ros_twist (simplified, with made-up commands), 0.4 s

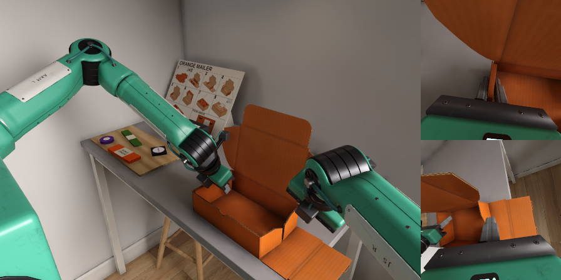R 594 -189 109, 41 34 -85, -1 -93 -37, 0. L 628 91 25, 51 7 -86, -3 -99 -10, 14. Base. Camera 121 -395 525, 62 65 -44, 72 -69 -2

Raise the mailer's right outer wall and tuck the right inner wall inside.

right_twist: {linear: {x: -0.015, y: -0.205, z: -0.058}, angular: {x: 0.53, y: 0.22, z: 0.13}}
right_gripper: {position: 0.000}
left_twist: {linear: {x: 0.000, y: 0.000, z: 0.000}, angular: {x: 0.00, y: 0.00, z: 0.00}}
left_gripper: {position: 0.011}
cmd_vel: {linear: {x: 0.000, y: 0.000}, angular: {z: 0.000}}
